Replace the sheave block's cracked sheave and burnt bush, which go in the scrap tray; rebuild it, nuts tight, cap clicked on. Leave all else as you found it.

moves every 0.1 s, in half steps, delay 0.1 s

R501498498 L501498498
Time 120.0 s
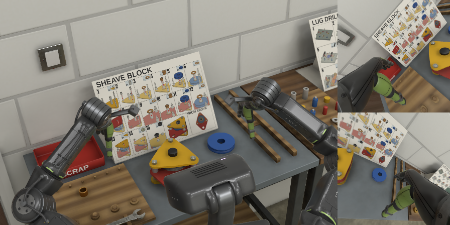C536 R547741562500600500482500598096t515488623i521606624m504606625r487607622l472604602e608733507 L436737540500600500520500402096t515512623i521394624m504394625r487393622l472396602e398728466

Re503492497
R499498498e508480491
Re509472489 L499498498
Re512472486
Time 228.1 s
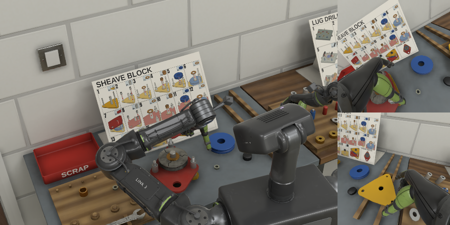C536 R588766599453586479457499590069t515490624i515604624m506544574r490540566l478539560e673742534 L502757565512599507551499414096t515512623i523396625m506394625r490459566l478461559e442729508

L410500465489492518500e463472440
L424504471490494516500e472480450
L450508480493494512500e482492470
L473510487e494500487
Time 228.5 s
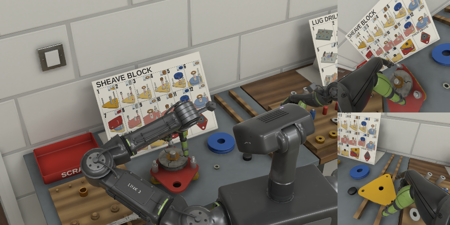C536 R588766599453586479457499590069t515490624i515604624m506544574r490540566l478539560e673742534 L487758560502600501555500417096t515512623i523396625m506394625r490459566l478461559e436726499

L490506495
L498502499501500502500
L499498498
hold
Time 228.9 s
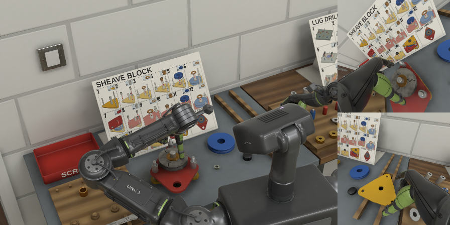C536 R588766599453586479457499590069t515490624i515604624m506544574r490540566l478539560e673742534 L484760559500600500556500417096t515512623i523396625m506394625r490459566l478461559e435726497

hold
hold
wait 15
L501514498
L505532496
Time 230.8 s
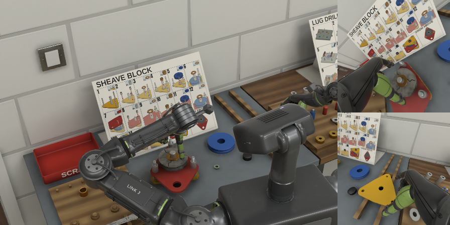C536 R588766599453586479457499590069t515490624i515604624m506544574r490540566l478539560e673742534 L485760559500600500556500417096t515512623i523396625m506394625r490459566l478461559e435727498

L503546497
L501550498
L499540496
L499524496
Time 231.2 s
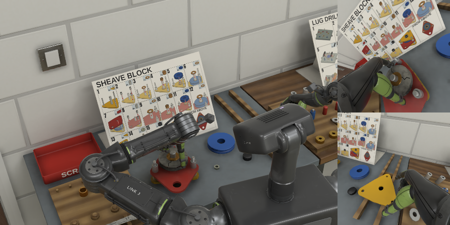C536 R588766599453586479457499590069t515490624i515604624m506544574r490540566l478539560e673742534 L485770559499600500556500417096t515512623i523396625m506394625r490459566l478461559e435731498

hold
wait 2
Li501499499
Lt500490501i501501500m500507500
Lt500484501m500513500
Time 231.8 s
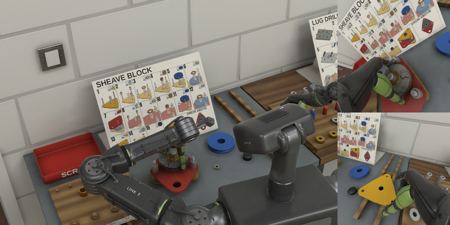C536 R588766599453586479457499590069t515490624i515604624m506544574r490540566l478539560e673742534 L485771559499600500556501417096t515512623i523395624m506394625r490459566l478461559e434732498

Lm500513500
Lt500495501i500503501m500502500
L499500498t500489502i499509503m500506501r500500498l501500499
Lt500480503i499513504m500510501r500500497l501500497
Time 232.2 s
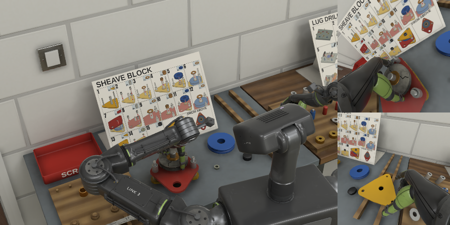C536 R588766599453586479457499590069t515490624i515604624m506544574r490540566l478539560e673742534 L485772559499600500556501417094t515506624i524395624m506399625r490459566l478461559e434732498

Lt500476503m500511501
L499492496r500500497l501500497
L499484498r500500497l500500498
L499474498l500500498
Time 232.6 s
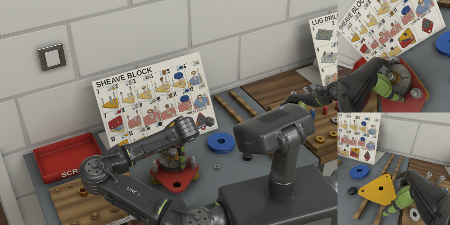C536 R588766599453586479457499590069t515490624i515604624m506544574r490540566l478539560e673742534 L485771559500600500556500417093t515506624i524396625m506399625r490460562l479461556e434732498

L499466498r500500497l500500498
L499462498
L499462498r499499497l500499498
L499462498
